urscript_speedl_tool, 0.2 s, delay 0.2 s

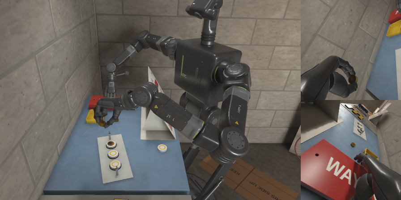R -223 718 1264, 2 100 -1, 3 -1 -100, 96, tips 15 -31 112, 21 124 112, 4 124 113, -13 125 110, -29 120 89. L -165 467 663, -43 90 -11, 78 30 -55, 18, tips 15 -29 124, 24 -62 125, 7 -63 124, -10 -43 56, -22 -42 51. Base. Camera 750, 1 49 87, 100 -3 0

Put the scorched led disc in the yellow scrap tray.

speedl(in_tool([0.016, 0.094, -0.103, -0.01, -0.09, -0.32]), a=5) # right
rq_move(0) # right
set_thumb([0.000, 0.000, 0.000]) # right
set_index([0.000, 0.000, 0.000]) # right
set_middle([0.000, 0.000, 0.000]) # right
set_ring([0.000, 0.000, 0.000]) # right
set_little([0.000, 0.000, 0.000]) # right
speedl(in_tool([0.000, 0.000, 0.000, 0.00, 0.00, 0.00]), a=5) # left
rq_move(245) # left
set_thumb([0.000, 0.000, 0.000]) # left
set_index([0.000, 0.000, 0.000]) # left
set_middle([0.000, 0.000, 0.000]) # left
set_ring([0.000, 0.000, 0.000]) # left
set_little([0.000, 0.000, 0.000]) # left
set_base([0.000, 0.000, 0.00])
